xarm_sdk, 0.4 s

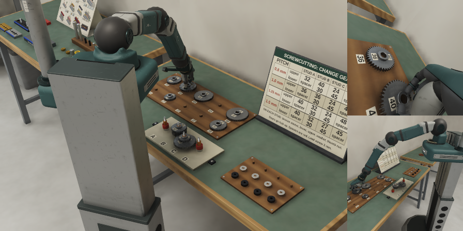R 724 41 15, 0 0 -100, 100 4 0, 12, tips 18 27 107, 17 64 108, 7 43 65. Base. Camera -1077 -696 1173, 75 35 -56, 36 -93 -9
arm.set_servo_cartesian([724.2, 40.5, 15.1, 179.9, 0.0, 92.2])
arm.set_gripper_position(104)
arm.move_thumb(18.0, 27.1, 107.3)
arm.move_index(17.4, 64.2, 108.4)
arm.move_middle(6.5, 43.4, 64.5)
base.move(0.0, 0.0, 0.0)

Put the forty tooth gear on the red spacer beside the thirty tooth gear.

arm.set_servo_cartesian([719.8, 40.8, 26.8, 180.2, 0.4, 92.7])
arm.set_gripper_position(0)
arm.move_thumb(18.7, 41.7, 100.3)
arm.move_index(20.6, 49.1, 100.2)
arm.move_middle(6.5, 44.4, 63.0)
